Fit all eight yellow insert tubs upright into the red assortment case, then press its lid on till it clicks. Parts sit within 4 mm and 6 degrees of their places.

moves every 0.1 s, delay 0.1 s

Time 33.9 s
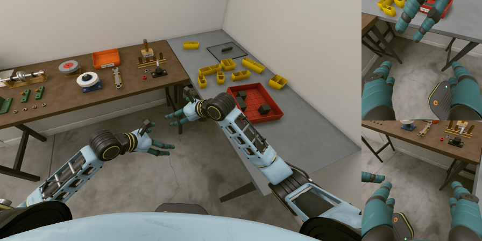C555 R498618347447570548567500575112t519434631i519566631m481566631r481434631e575606267 L476628319556570545562500422112t519566631i519434631m481434631r481566631e395601238 E503556

B553510470
B556510469
B558510467
B560511466
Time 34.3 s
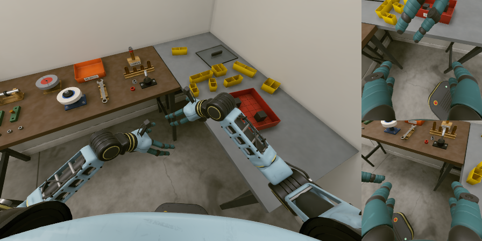C555 R498618347447570548567500575112t519434631i519566631m481566631r481434631e575606266 L476628319556570545562500422112t519566631i519434631m481434631r481566631e395601238 E503556

B562512465
B563512465
B564511465
B563511465
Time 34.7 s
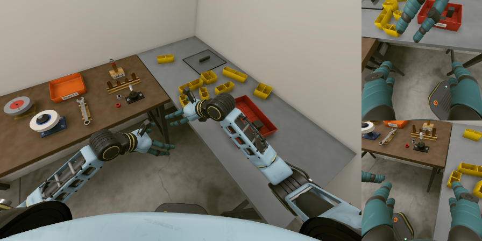C555 R498618346447570548567500575112t519434631i519566631m481566631r481434631e575606266 L476628319556570545562500422112t519566631i519434631m481434631r481566631e395600238 E503556

B563511465
B561511465
B560511467
B557511468
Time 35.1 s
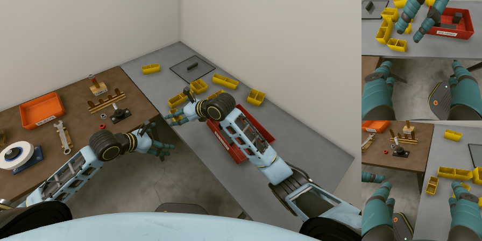C555 R498618346447570548567500575112t519434631i519566631m481566631r481434631e575606266 L476628319556570545562500422112t519566631i519434631m481434631r481566631e395600237 E503556

B554511470
B551510471
B548509473
B544508476
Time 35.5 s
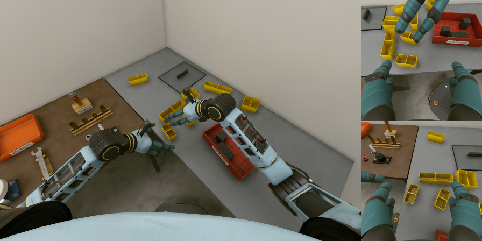C555 R498618346447570548567500575112t519434631i519566631m481566631r481434631e575606266 L476628318556570545562500422112t519566631i519434631m481434631r481566631e395600237 E503556

B539507479
B533506481
B528506483
R501499497 B523505487
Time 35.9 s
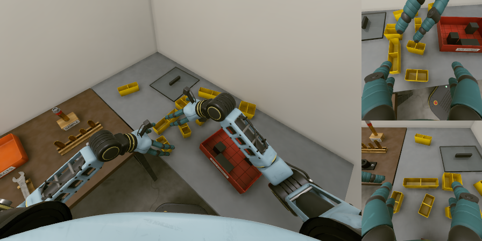C556 R498618346446570548567500575112t519434631i519566631m481566631r481434631e575606264 L476628318556570545562500422112t519566631i519434631m481434631r481566631e395600235 E503556

B518504490
B512502493
B506501497
hold
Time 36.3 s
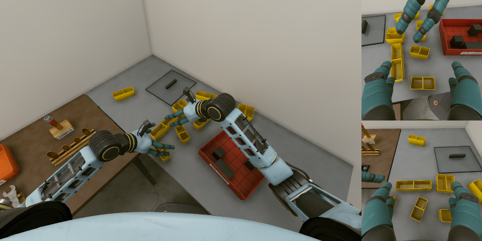C556 R498618346447570548567500575112t519434631i519566631m481566631r481434631e575606265 L476628318556570545562500422112t519566631i519434631m481434631r481566631e395600236 E503556

hold
hold
hold
hold
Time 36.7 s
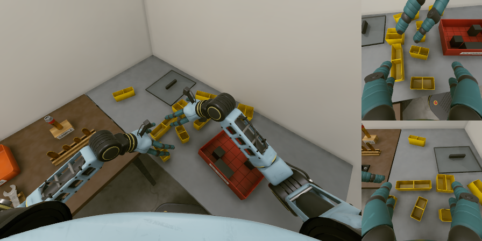C555 R498618346447570548567500575112t519434631i519566631m481566631r481434631e575606266 L476628319556570545562500422112t519566631i519434631m481434631r481566631e395600238 E503556

hold
hold
hold
R492502501t500507500i500493500m500493500r500507500 L491496505
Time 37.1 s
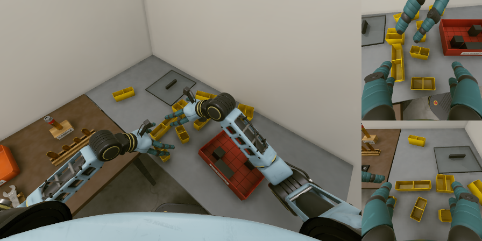C555 R498618346446570548567500575112t519434631i519566631m481566631r481434631e575606266 L476628319556570545562500422112t519566631i519434631m481434631r481566631e395600237 E503556

R482506505t500512500i500488500m500488500r500512500 L481493514
R470514509t500512500m500488500 L468490525501500499500
R462521511t500511500i500489500m500489500r500511500 L458488532
R460530511500499500500t500511500i500489500m500489500r500511500 L450486537
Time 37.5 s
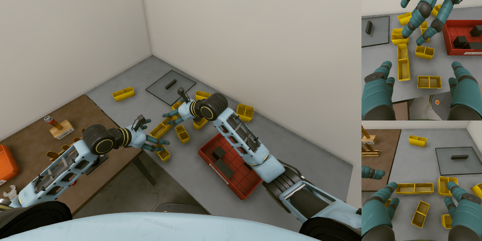C555 R490622349446570547567500575091t519447631i519554631m481554631r481446631e568606269 L468626325557569545562500422112t519566631i519434631m481434631r481566631e390596240 E503556

R461535510t500511500i500489500m500489500r500511500 L447485540501500499500
R466536508501499500500t500511500i500489500m500489500r500511500 L446487541501500499500
R472534507t500511500i500489500m500489500r500511500 L447488541502500499500
R479529505t500511500i500489500m500489500r500511500 L451491538502499499500
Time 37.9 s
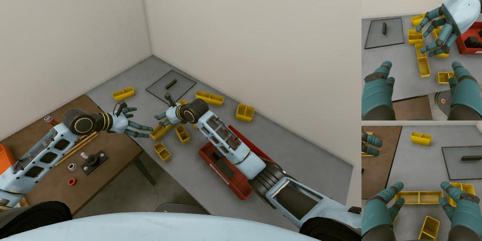C555 R478633353446570547566500575065t519461631i519542632m481542632r481458632e559606270 L450622339558568545562499421112t519566631i519434631m481434631r481566631e385590246 E503556

R485522503t500512500i500489500m500489500r500511500 L456493533
R492514501t500512500i500488500m500489500r500512500 L465495526
Rt500512500i500488500m500488500r500512500 L473496520501500500500
R500502499t500513499i500487499m500487499r500513499 L484498512
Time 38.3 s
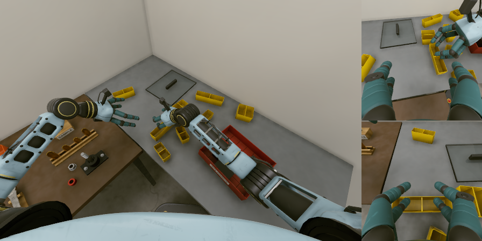C555 R474639354446570547566500575038t519475632i519529632m481529632r481471632e556606271 L438620349558567546562500422112t519566631i519434631m481434631r481566631e384588250 E503556

Rt500506499i500487499m500487499r500513499
Rt500505500i500494500m500494500r500506500
Ri500495500m500495500r500505500
Rt500503500i500496499m500496499r500504499
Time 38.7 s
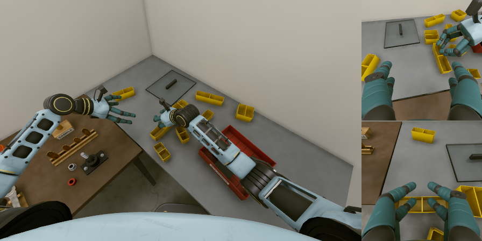C555 R474639354446570547566500575020t519483631i519519631m481519631r481481631e555606271 L435620351558567546562500421112t519566631i519434631m481434631r481566631e384588251 E503556

Rt500509497i500487495m500487495r500513495
Rt500501500i500498500m500498500r500502500
Ri500501501m500501501r500499501
L502499498
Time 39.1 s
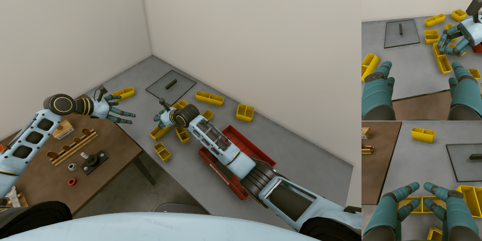C555 R474639354446570547566500575012t519485631i519514630m481514630r481486630e555606271 L435620351558567546562500422112t519566631i519434631m481434631r481566631e384588251 E503556

hold
Rt500499500
hold
hold
R501507499
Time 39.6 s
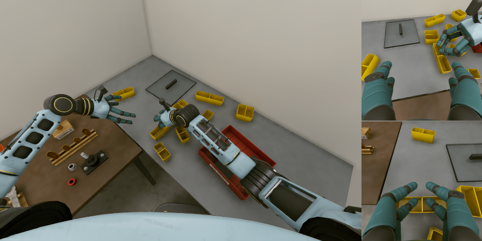C555 R474640354446570547566500575015t519484631i519516631m481516631r481484631e555606271 L436620350558567546562500422112t519566631i519434631m481434631r481566631e384588251 E503556

R501514499
R501521499
R501524499t500505500i500495500m500495500r500505500
R501522499
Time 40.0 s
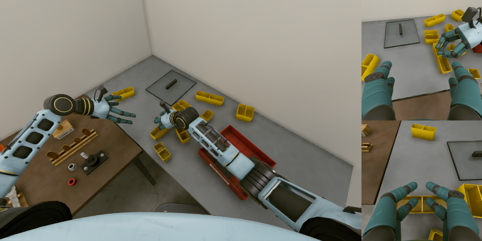C555 R474645354446570547566500575014t519485631i519515631m481515631r481485631e554607270 L436620350558567546562500422112t519566631i519434631m481434631r481566631e384588251 E503556

R501518499t500505500i500495500m500495500r500505500
R501512499t500505500i500495500m500495500r500505500
R501508499t500505500i500495500m500495500r500505500
Rt500505500i500495500m500495500r500505500
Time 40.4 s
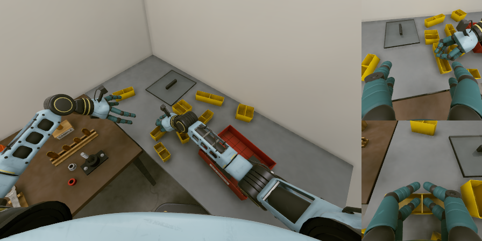C555 R474650354446570547566500575001t519492631i519509631m481509631r481491631e554607269 L436620350558567546562500422112t519566631i519434631m481434631r481566631e384588251 E503556

R501501499t500504500i500495500m500495500r500505500
R501496499t500504498i500494497m500493497r500507497
R501491499t500509494i500485491m500484491r500516491
R501484499t500504497i500493495m500492495r500508495e505498504
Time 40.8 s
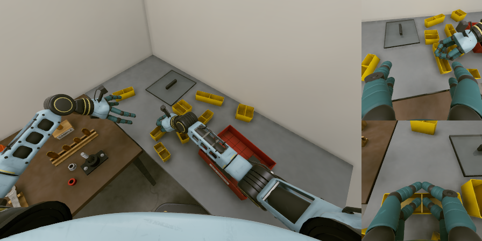C555 R474650354446570547566500575000t519494631i519506631m481507631r481493631e554607269 L436620351558567546562500422112t519566631i519434631m481434631r481566631e384588251 E503556

R501479499t500501499i500498498m500496498r500503498
R501482499t500501500
Rt500500499i500498499
Rt500501499
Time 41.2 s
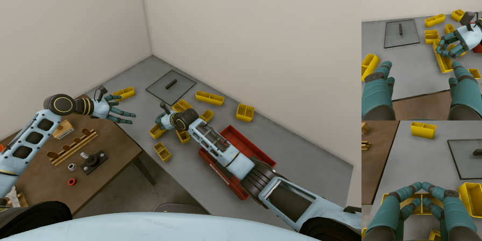C555 R474645354446570547566500575000t519494630i519507630m481508631r481492631e555606270 L436620350558567546562500422112t519566631i519434631m481434631r481566631e384588251 E503556

Rr500504498
Rt500501500
Rt500502500i500497499
R503494498
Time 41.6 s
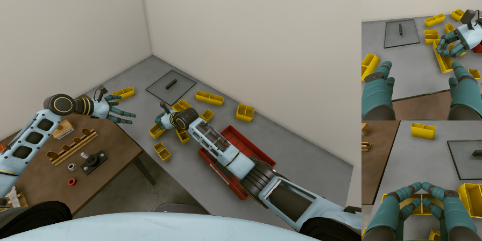C555 R474644354446570547566500575000t519493630i519507630m481508631r481492631e555606270 L436620350558567546562500422112t519566631i519434631m481434631r481566631e384588251 E503556

R505484498
R513474496500501500500
R525467493500502500500
R541470489500503500500
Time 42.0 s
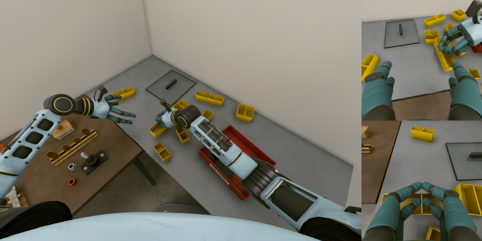C555 R478638353447570548566500575000t519494630i519507630m481508631r481492631e559607270 L436620350558567546562500422112t519566631i519434631m481434631r481566631e384588251 E503556

R553477485500504500500
R561486483500505500500
R564492482499505499500e548501475
R565497482499505499500
